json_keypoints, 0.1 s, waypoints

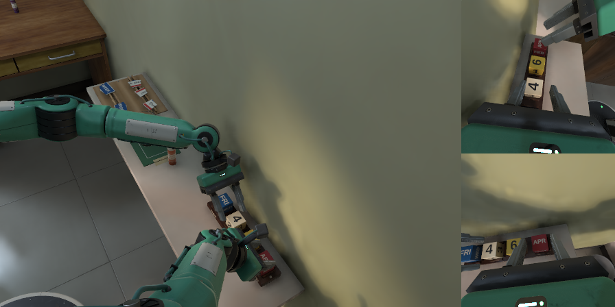R 663 -408 96, 70 -13 -70, -17 -99 1, 51. L 693 -264 80, -11 -69 -71, -99 17 -1, 51. Camera 297 -626 894, 48 47 -74, 75 -66 7
{"right": {"points": [579.0, -393.0, 180.1, 669.5, -373.6, 95.8, 657.3, -443.4, 96.5]}, "left": {"points": [707.0, -180.9, 165.4, 658.5, -258.0, 79.7, 728.3, -270.2, 80.3]}}

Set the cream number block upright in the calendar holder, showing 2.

{"right": {"points": [579.3, -393.2, 180.4, 669.4, -373.8, 95.7, 657.2, -443.6, 96.3]}, "left": {"points": [685.3, -175.0, 195.2, 617.2, -249.0, 109.3, 726.4, -267.9, 110.7]}}
